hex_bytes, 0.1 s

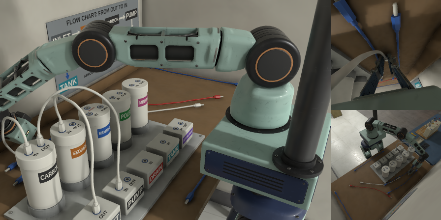R -381 615 862, 24 81 53, -91 0 42, 14. Base. Camera 626, 0 48 88, 100 -1 0

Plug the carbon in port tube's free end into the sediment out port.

7DF8007D280880E7FEFFF800800800
